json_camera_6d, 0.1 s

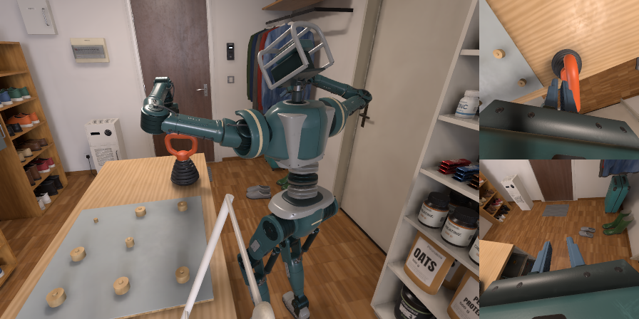R 266 -382 1437, -44 23 87, 85 -21 48, 30. L -325 -132 1127, 2 91 41, 45 -38 81, 7. Base. Camera 632, -1 -91 -42
{"right": {"position": [0.266, -0.382, 1.437], "rotation": [-0.294, -0.951, 0.099, 0.850, -0.213, 0.482], "gripper": 0.030}, "left": {"position": [-0.325, -0.132, 1.127], "rotation": [-0.892, -0.174, 0.418, 0.453, -0.375, 0.809], "gripper": 0.007}, "base": [0.000, 0.000, 0.000]}

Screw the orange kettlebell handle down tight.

{"right": {"position": [0.266, -0.382, 1.437], "rotation": [-0.294, -0.951, 0.099, 0.850, -0.213, 0.482], "gripper": 0.030}, "left": {"position": [-0.317, -0.141, 1.128], "rotation": [-0.934, -0.134, 0.330, 0.356, -0.392, 0.848], "gripper": 0.042}, "base": [0.000, 0.000, 0.000]}
